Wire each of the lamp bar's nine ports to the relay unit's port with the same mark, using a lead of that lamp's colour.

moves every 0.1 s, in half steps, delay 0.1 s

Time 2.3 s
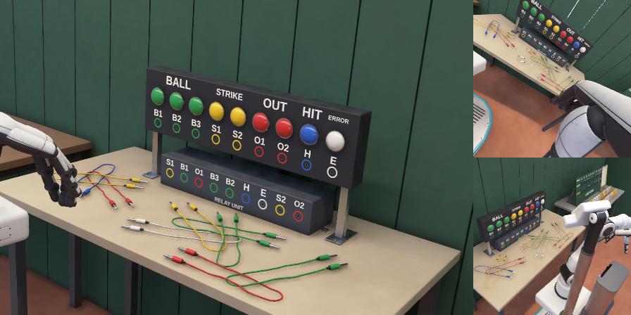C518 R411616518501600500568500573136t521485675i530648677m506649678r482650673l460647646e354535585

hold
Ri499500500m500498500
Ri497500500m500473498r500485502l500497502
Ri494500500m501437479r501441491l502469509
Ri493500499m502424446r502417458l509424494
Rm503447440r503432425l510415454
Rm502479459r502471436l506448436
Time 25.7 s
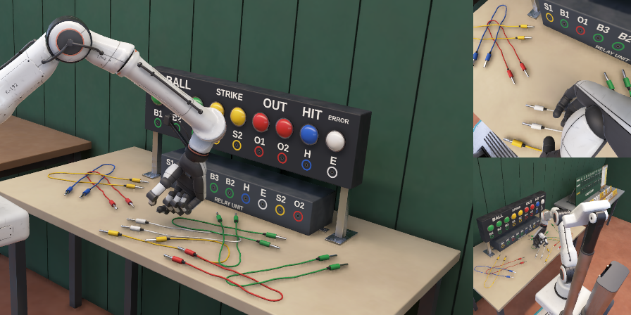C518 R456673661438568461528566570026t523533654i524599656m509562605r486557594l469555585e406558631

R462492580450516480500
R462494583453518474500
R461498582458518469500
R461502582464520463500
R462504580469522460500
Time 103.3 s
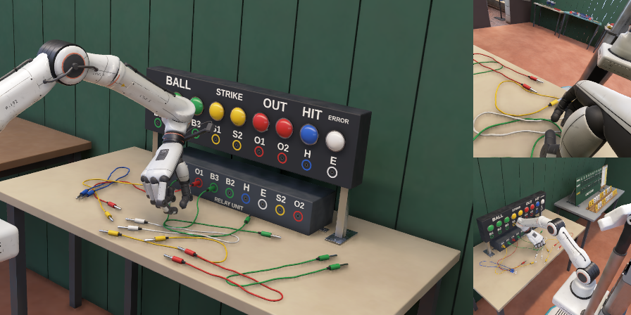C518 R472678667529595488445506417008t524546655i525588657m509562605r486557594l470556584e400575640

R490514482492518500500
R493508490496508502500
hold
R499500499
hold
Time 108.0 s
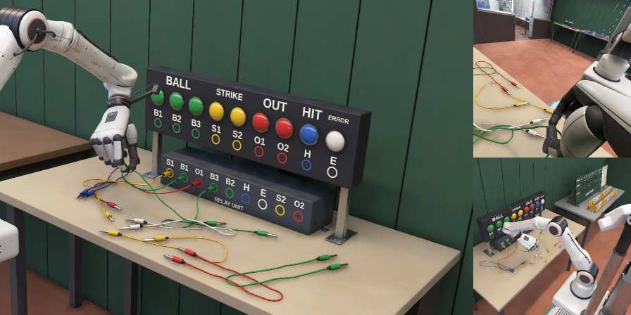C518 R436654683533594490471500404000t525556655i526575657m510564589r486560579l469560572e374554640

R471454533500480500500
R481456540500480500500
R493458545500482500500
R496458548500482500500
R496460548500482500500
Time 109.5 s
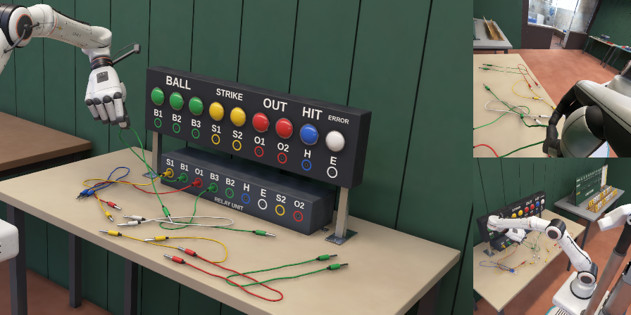C518 R429631707534594502505500400000t525556655i526575657m510564589r486561579l469560572e366554643

R496502507
R491504519500498500500
R484508532
R480510544500498500500
R473514560500496500500
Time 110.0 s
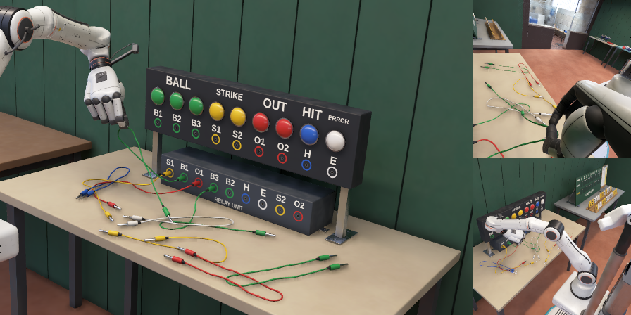C518 R427632711534594502506500400000t525556655i526575657m510564589r486561579l469560572e365556646

R469520567501494499500
R469534564
R473548557
R480560544500502500500
R489566531500506500500
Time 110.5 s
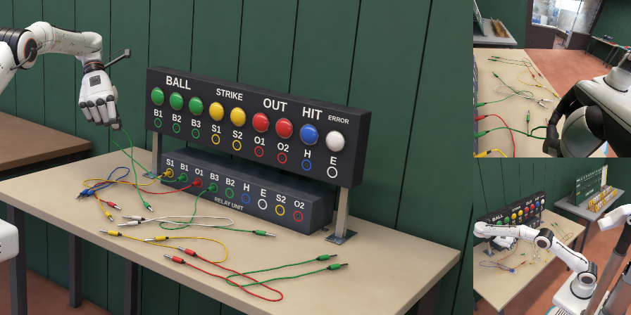C518 R419640728534594502508500400000t525556655i526575657m510564589r486561579l469560572e364572659

R502574516503508500500
R509580503503510500500
R511582497503512500500
R513582495501514501500
R517580491501512501500
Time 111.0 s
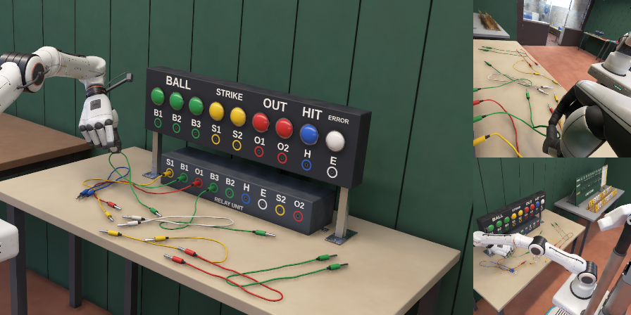C518 R419660732535594499499499400000t525556655i526575657m510564589r486561579l469560572e366588667

R521580487503510500500
R518568487503508500500
R514554491501506501500
R511540494501504501500
R508530494501504501500
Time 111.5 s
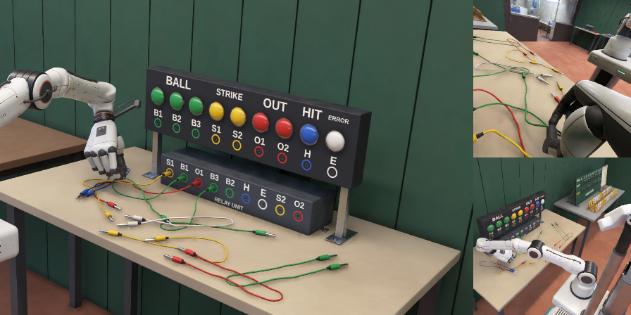C518 R423680729534594496489500401000t525556655i526575657m510564589r486561579l469560572e370600669

R504516496
hold
hold
hold
R494498503500494500500
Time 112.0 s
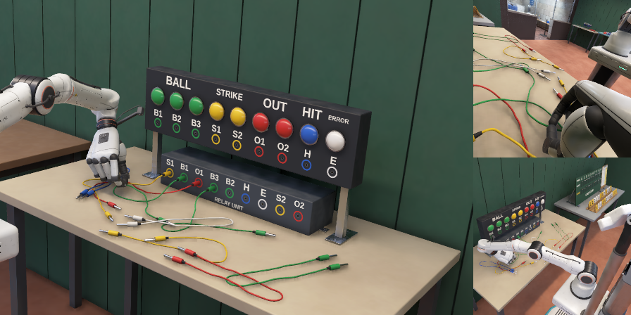C518 R424684728534594496487500401000t525556655i526575657m510564589r486561579l469560572e372602669

R489496506500490500500
R480492509500486500500
R475488512500480500500
R465486516501474499500
R458488521501470499500
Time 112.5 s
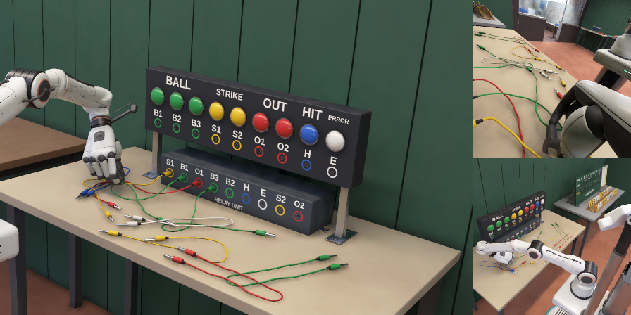C518 R420683732534594500501500400000t525556655i526575657m510564589r486561579l469560572e366594669

R453492527500472500500
R453496529500476500500
R458498527500478500500
R467498521501482501500
R474500516501486501500
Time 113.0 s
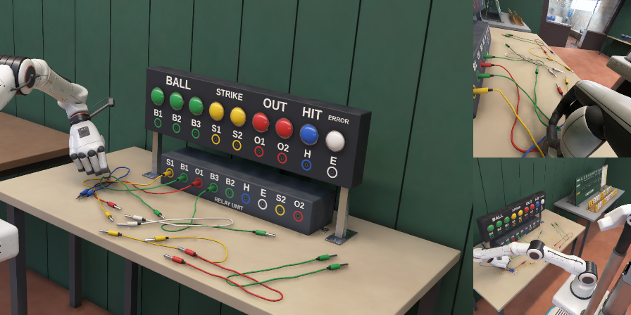C518 R408681739534594509525500403000t525556655i526575657m510564589r486561579l469560572e357588669

R480500512500490500500
R490500504
hold
hold
R501502499t500507497i501494497
R500502500t499499502i499502502m500500503r500499502l501499502
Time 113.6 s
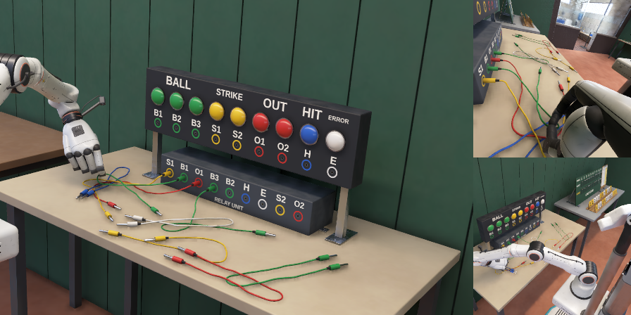C518 R404681742533594510531500405000t525556655i526575657m510564589r486561579l469560572e356588669

R500502500t497482509i497519508m499498509r500498505l501498504
Rt496473510i496530510m499496512r500497511l501497510
Rt497473508i496528508m499499511r500498507
Rt499484504m500500508
Rt500494501r500500503l500500503
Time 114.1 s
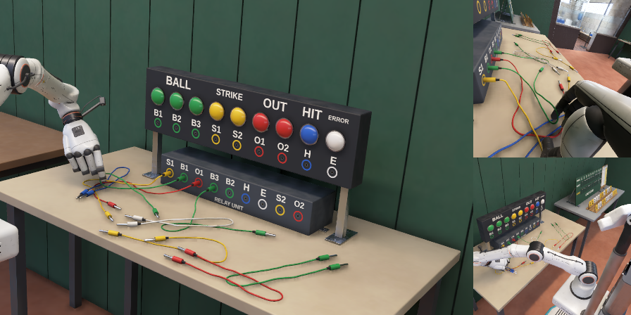C518 R404682742533594510531500405029t521532666i522603668m509561601r486557589l470556581e356589669

Rt500498501
Rr500500503l501499502
Rt500499500r500500502
hold
hold
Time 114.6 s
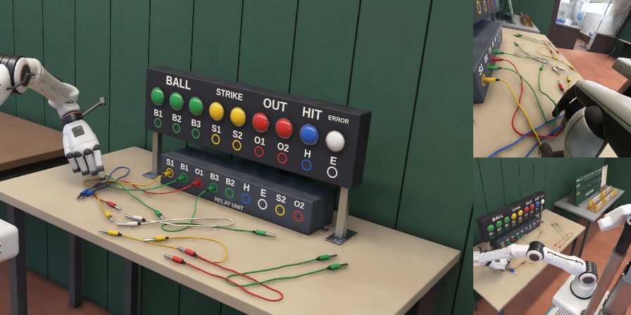C518 R404682742533594510531500405039t521525667i521608669m509562606r486557593l470555585e356589669

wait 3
R500498497
R503494494
R507488490
R512482484
R518478476
R525476465
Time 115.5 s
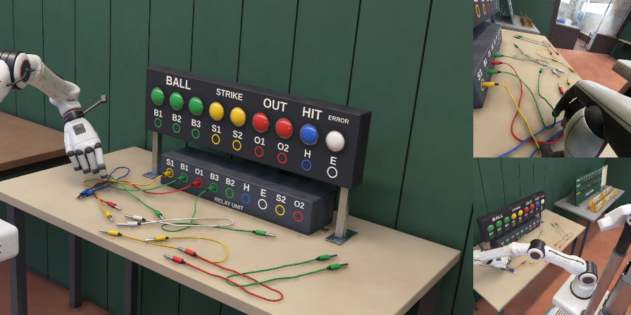C518 R407678739533594511531500405039t521525667i521608669m509562606r486557593l470555585e357583667

R529474458
R525464465
R515456478
R508454488
R505460491
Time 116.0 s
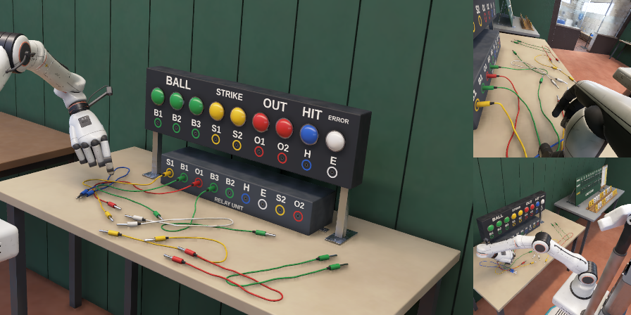C518 R412669732533594511531501405039t521525667i521608669m509562606r486557593l470555585e359573661

R503468494
R501478496
R500488497
R501496499500500500500
hold
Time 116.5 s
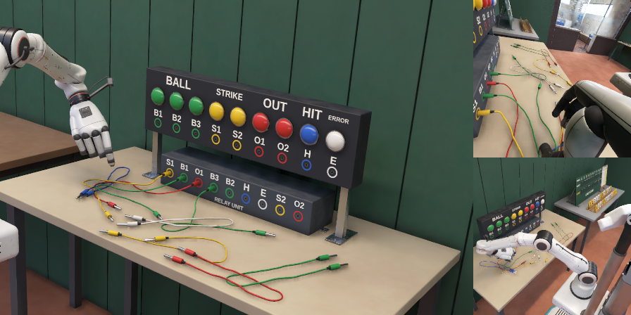C518 R412663731533594511531500405039t521525667i521608669m509562606r486557593l470555585e359570659

hold
R514504488500508500500t501503496i501497495
R529508475501518499500t501506491i501495491
R546512458501528496500t501505491i501496491
R557512446500536494500t501503497i500499500
R572516433500546492500t501506500i501494499m500500497r500500498l500501497
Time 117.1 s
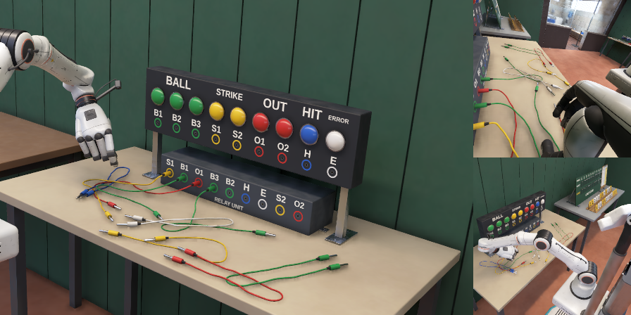C518 R418664726535593507519500402031t522530659i522603660m509562606r486557593l470555585e362571659

R580520424500552489500t500501500i500498499m500501500r499500500l500500499
R581522417500556489500t500505499i501493496m500500498r500500498l500500498
R580524416498554487500t501510497i502490495m500500495r500500496l501500496
R579530417497550486500t501498497i500503498m500500501r500500502l500500501
R574538425497542489500i500506499r500500503
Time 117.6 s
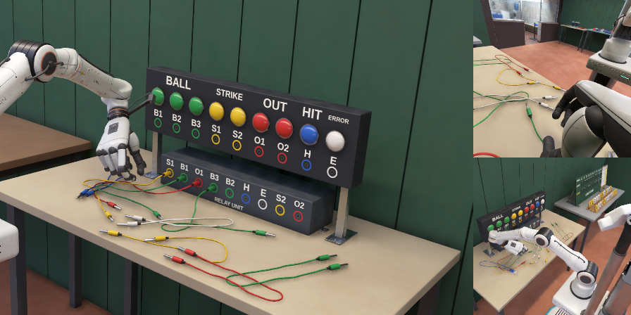C518 R440670705543589488470501404019t523537658i524594657m509562602r486557591l470556582e378578658

R564542439496528493500i499508501m500500503
R550540453496516496500m500500501
R535534469497508497500
R525524480l501500500
R512512490499500499500
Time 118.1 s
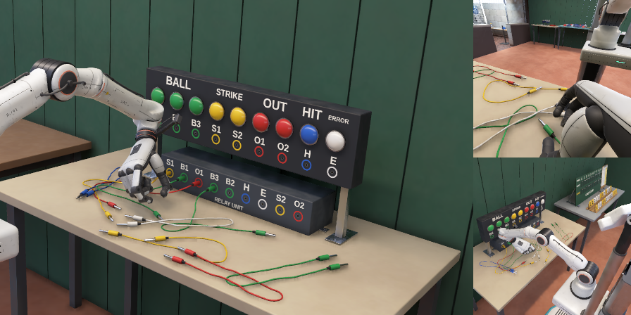C518 R456680689543586473447500415029t523532655i523601657m509562605r486557593l469556584e390589656

hold
R500500500
hold
R499502499t500502499i500497499
R496512496t500504499i500495499
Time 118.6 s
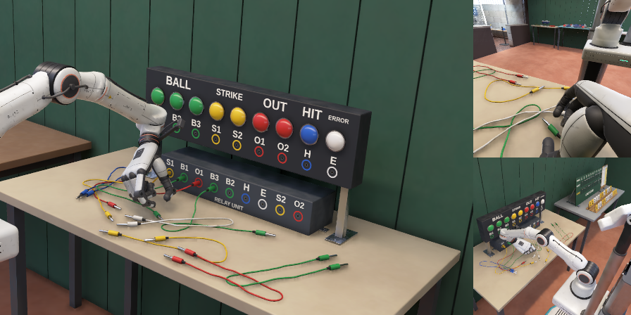C518 R458682688544586473447500415029t523532655i523601657m509562605r486557594l470556584e391590656

R494524494
R494530492t501506500i501495500
R494530492t501505500i501495500
R496526493i501495500
R497522497t500502500i500495500
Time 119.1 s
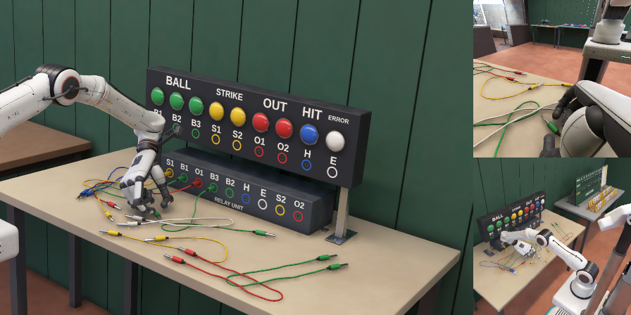C518 R457688686544586473447500415017t524539655i525593656m509562605r486557594l470556584e391592657

R499516499t500502500i500495500
R501508499t500502500i500495500
R500506497501498501500t500503500i501495500
R500506497i500496500
R500506497500500500500t499504501i500496501
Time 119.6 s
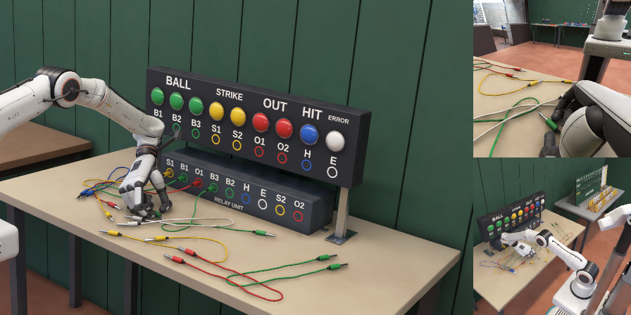C518 R457691687544586474448501415011t525542654i525587656m509562605r486557594l470556584e391592657

Rt499504501i500496501
Rt499504500i500496500
Rt499504500i501495500
Rt499504500i501495500
Rt499504500i500499500
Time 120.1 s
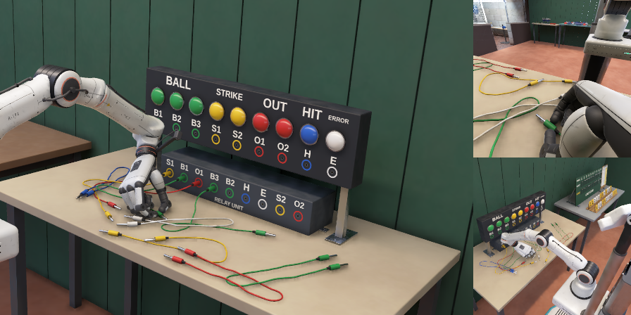C518 R457691687544586474448501415003t525547654i526581657m509562605r486557594l470556584e391592657

Rt499503498i500498498r500500499
Rt500508496i501492495m500500496r500501496l500501497
Rt501513494i503487493r500500496l501500496
R498506496t501513495i503487494m500500495r500500496l501501496
Rt501514495i502487494m500500495r500500496l501501496
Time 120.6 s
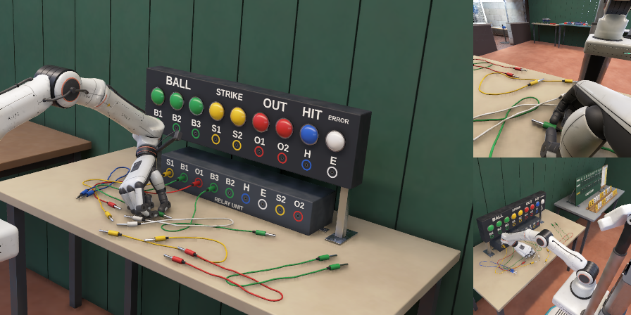C518 R457691687544586474448501415000t525550653i527578655m509562601r486557590l470556581e392592657

Rr500500496
Rt501515495i501486493m500500496r500501496l500501497
Rm500500496r500501496l500501497
hold
Rt502515494m500500496r499501496l500501497
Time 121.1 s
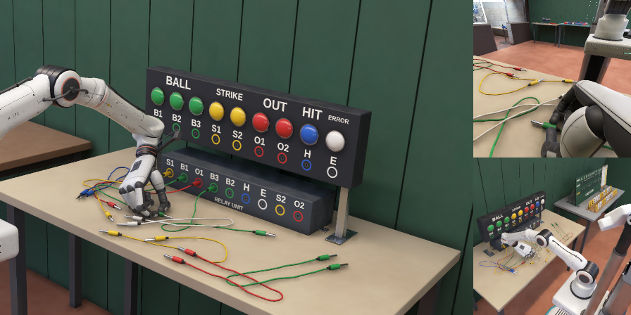C518 R457691687544586474448501415000t525550653i526578656m509562595r486558584l470558576e391592657

R500502497
R500494497m500501497r499502498l500501498
R500482497
R499468499t502513494i503488493m500502498r500502499l500500499
R499464499t502508496i502492495m500502498r500502498l500500499
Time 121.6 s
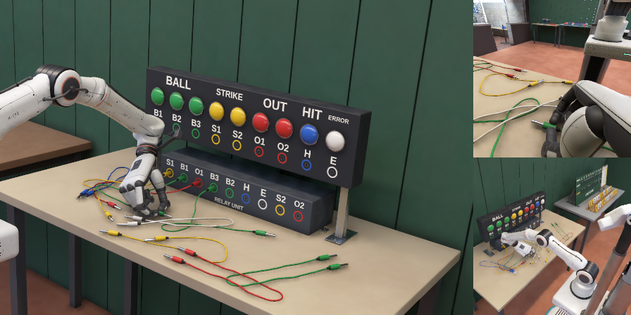C518 R457688686544586474448501415000t525551654i526578656m509563590r486560580l469559573e391590656

R499470499t501505498i501494497
R499482499
hold
R501498499
hold
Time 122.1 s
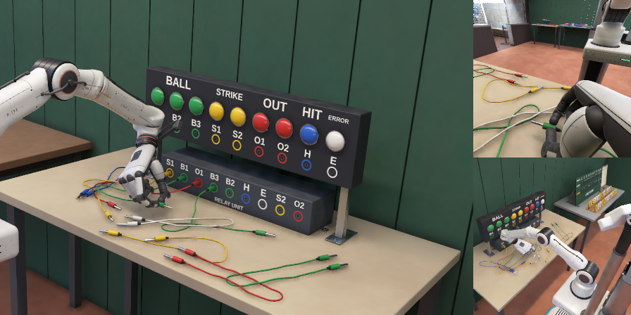C518 R457683686544586474448501415000t525550654i526578656m509565588r486561579l468559572e391587656

hold
R490486507500496500500
R482470519503492500500
R474454530504484501500t501507497i501493496m500499501
R470446543506472503500t502509496i502492495
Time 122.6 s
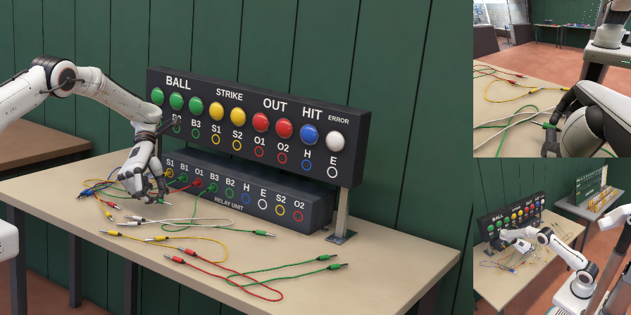C518 R455678689545586477452502412000t525550654i526578656m509565588r486561579l468559572e387582655

R463436562507460504500t502507497i501493496
R462434572507450507500t502509497i502492496
R465438574506446506500t502510496i502491495
R469442576506446503500t502512495i502489494
R471448574506444500500t502513494i502487493
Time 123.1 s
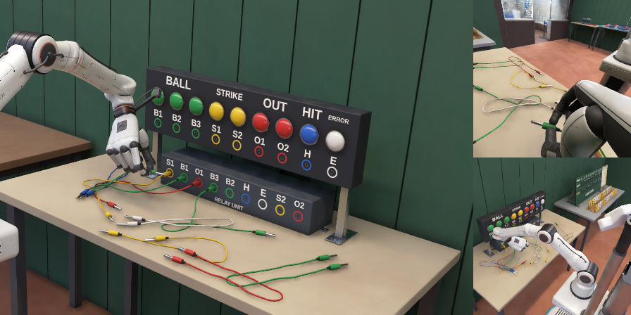C518 R445661709546589502493506400000t525550654i527578656m509564589r486561579l468559572e373567653

R471448574504444498500t503515493i503486492
R469446573503444497500i503486492
R471448571503444494500t503516493i502484491
R471450569501444493500
R472452567500444494500
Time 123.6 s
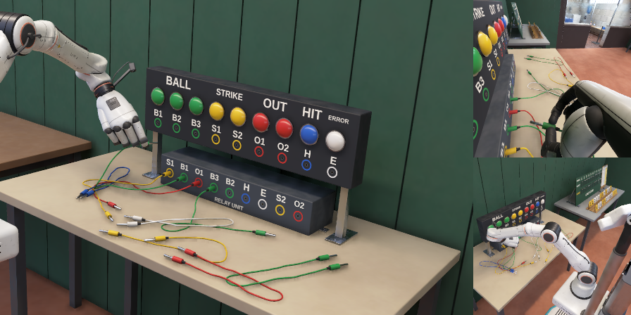C518 R438648729541588525540507409000t525550654i527578656m509564589r486561579l468559572e365559648

R476458560498446493500
R481468551497450492500
R503488547496464493500
R522506543498482496500
R528518537501494499500
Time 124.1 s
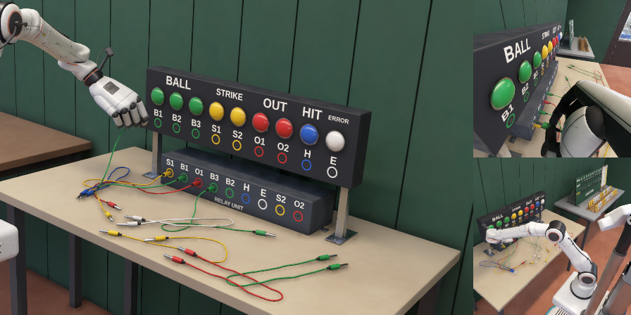C518 R432639746531587539577501436000t525550654i526577656m509564589r486561579l468559572e360553644

R522514526
R514508511
R507502501
Rt503515494i503487493
Rt503510496i502491495m500501499
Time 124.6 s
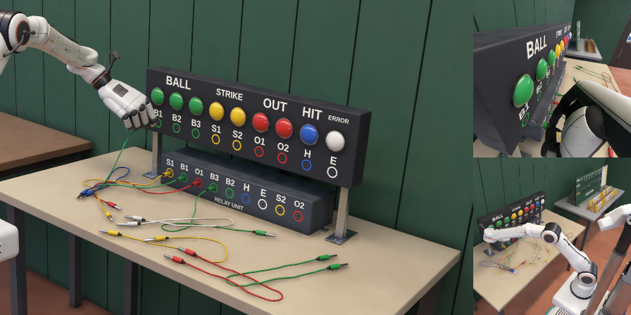C518 R437642752531586540579500439000t525550654i526577656m509564589r486561579l468559572e362558649

Rt502507497i501493496
hold
hold
R503498503494500503500
R504496507489502506500
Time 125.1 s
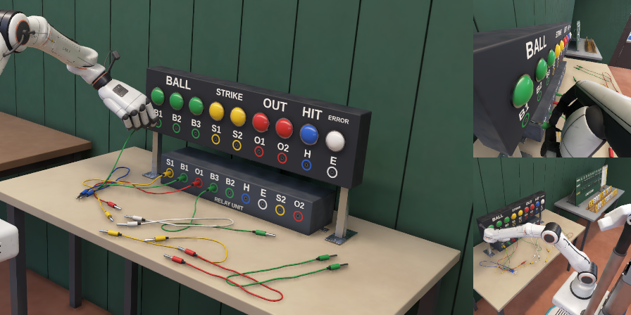C518 R437642752531587540579500439000t526550654i527578657m509565588r486561579l468559572e363559649

R506496508492502506500
R504500507
R506500508m500499501
R507500510
R510500510
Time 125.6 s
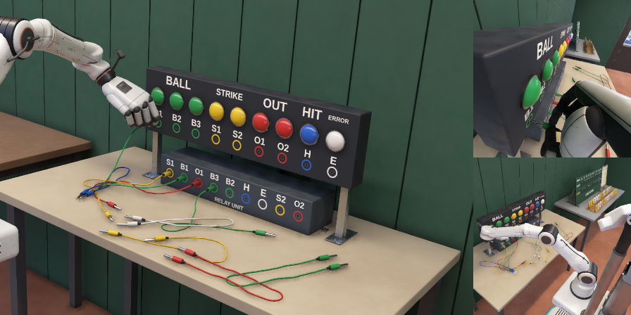C518 R439641755528589535578500438000t526550654i527578657m509564589r486561579l468559572e364564653

R510498510
hold
hold
R500498500
hold
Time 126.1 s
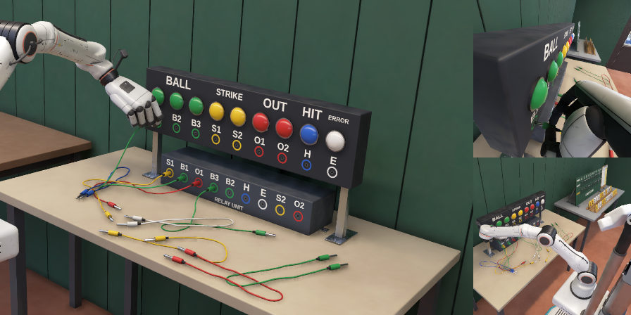C518 R440641757528589535578500438000t526550654i527578657m509564589r486561579l468559572e365565654

R500500500t502509496i501491495r500500501
R504500504t503515493i502485491m500500501l501500501
R509502511t504520490i504481488
R513502515t504523488i505479486
R516502518t505525487i505476485
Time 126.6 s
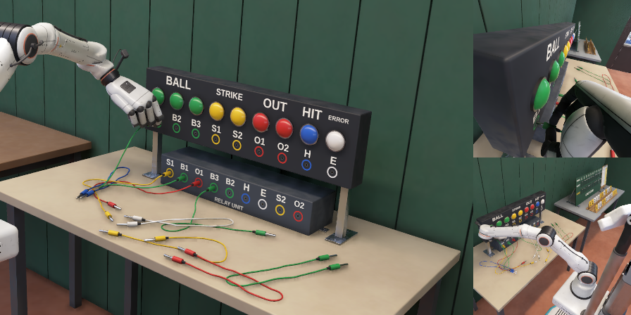C518 R441642759528589535578500438000t525551654i526578657m509564590r486561580l469559573e366568656

R516500518t505526486i506475483m500500499
R517498519r499500499l500500499
R515500517t504526486
R512500514
hold
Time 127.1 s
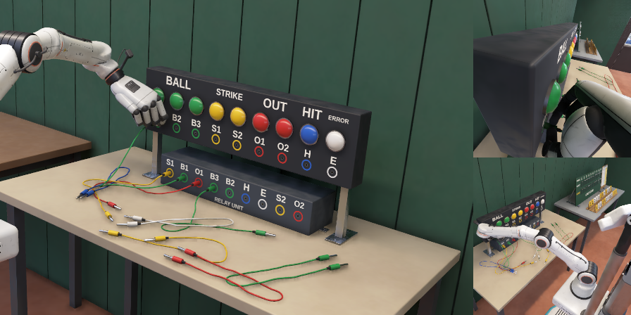C518 R444642762528589535578500438000t523552654i526578657m509564589r485561579l468559572e367573659

R510500510
hold
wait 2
R506500506t503513494i503486492
R503500503t501500500i500499500
R501500501t500499500i500501500
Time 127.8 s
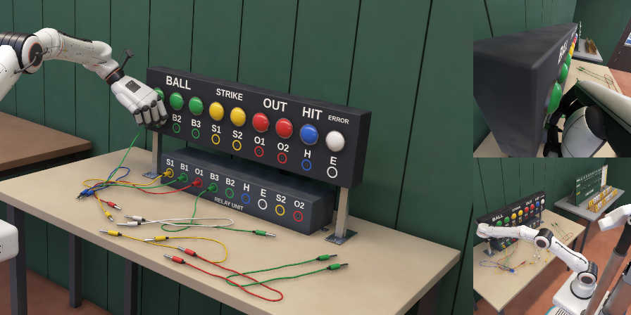C518 R444641762528589535578500438000t521552654i526578657m509564589r485561579l468559572e367573659

R500500500t500498500i499502500
R498502496t500498500i500502500
R496500493t500497500i500503500
R490490485t501492501i499509499m500499506r500498505l501498504
R481478474t502493500m500499508
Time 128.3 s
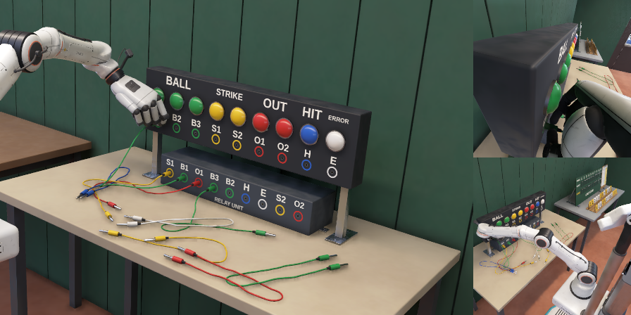C518 R443641761528589535578500438004t521548654i526582657m509564589r485561579l468559572e367572658

R472460463t502497500i499505499m500499508r501496506l501497508
R471454453501504501500t502501500m500500509r500498508l501499505
R497468445509518503500i500499500m500500508r500499506
R531492438514534505500m500499505r500501505l501500502
R559512429516542504500m499500503r500500503l501500502
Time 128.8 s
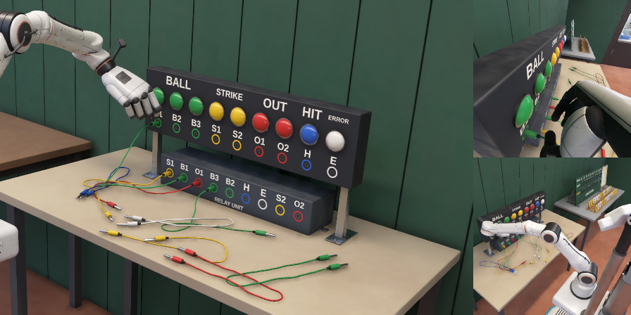C518 R441633748532587537570505429010t524544654i525589656m509562604r486557591l469556581e364558648

R574520425514544502500r500500503l500500502
R579528420511542503500l500500502
R579528420510540501500
R577528422507536498500l501499502
R577532422506532497500
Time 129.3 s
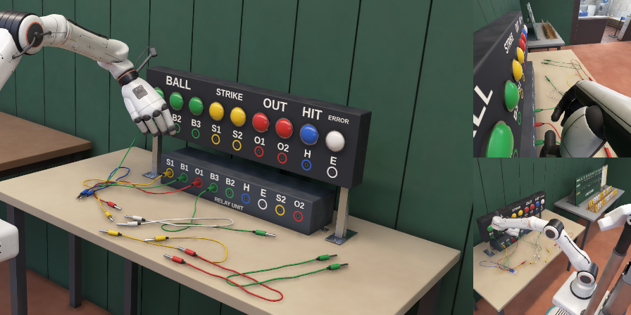C518 R463639727544583533538516409010t524544654i525589656m509562605r486557594l469556584e374559645

R574536422504528496500
R573540423501524496500
R569546425499518499500
R565556426496512499500
R559564429492504500500
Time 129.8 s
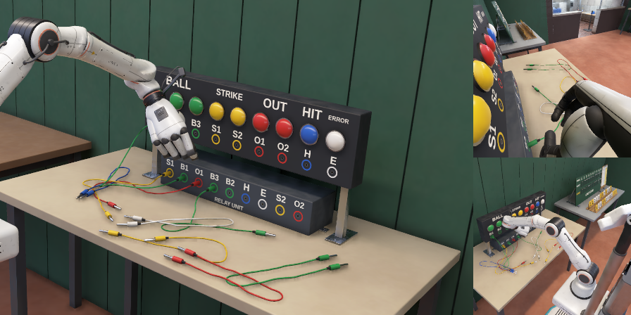C518 R484651706552582524520516403010t524544654i525589657m509562605r486557594l470555585e384562642

R552574434486496503500
R544580439483490506500
R537584447482486508500
R524578460483484509500
R513568471488484510500
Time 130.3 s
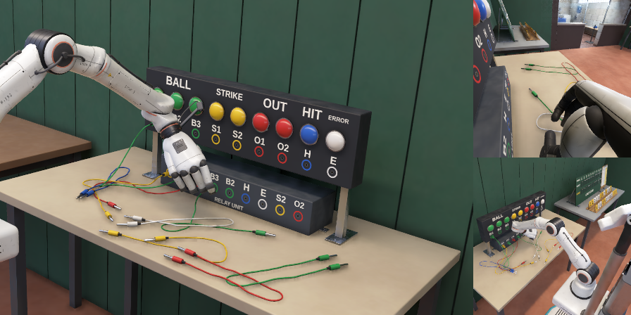C518 R495671691546587517527505404010t524544654i525589657m509562605r486557594l470555585e392568642

R505550483490486507500
R501534490493490504500
R498518496
R500506497
hold
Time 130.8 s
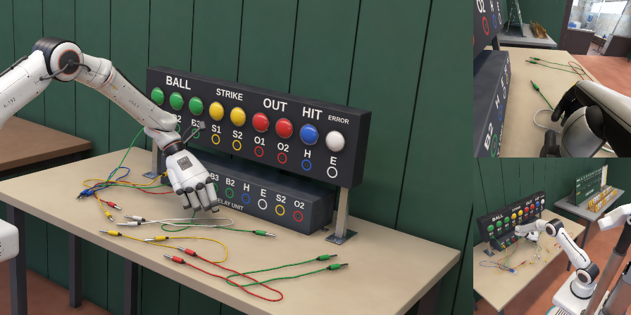C518 R496682688540591515536500407010t524544654i525589657m509562605r486557594l470555585e396572642

hold
R503510489501500501500t500501500i500499500
R505520477t501506498i501494498m500500498r500500498l500501498
R505526480t500501499i500498499m500500501r500500499l501500500
R500526494t500506498i501494497m500500498r500500498l501500498
R497524500t500499501i500501501m500500502r500500501l500500501
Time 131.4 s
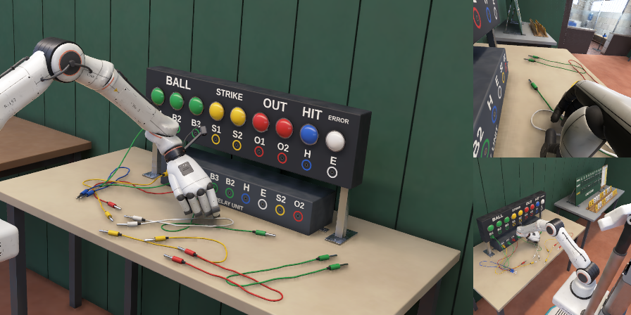C518 R497686685539591516535501406004t525548653i525586655m509561604r486557593l470556584e397573641

R500522500t500501500i500498500m500501500r500501500l500501500
R500516500t499497502i499502502m500501502r500500501l500500501
R499510499t500498501r500500501
Rm500500501
hold
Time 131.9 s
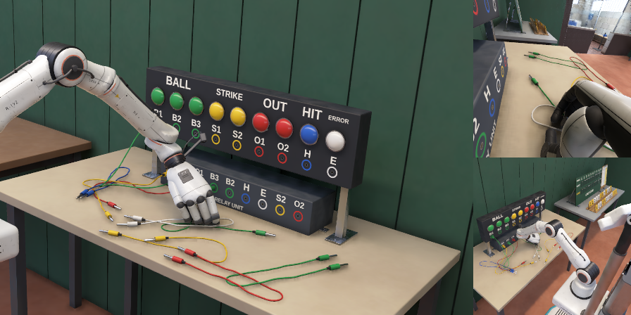C518 R497690685539591516536501407005t525548654i525586656m509562605r486557594l470556584e398575643

hold
R499504499t499505501i500496501
R499506499
Ri501495500
Rt500503500i501495500
Ri501495500
Rt499503500i500495500
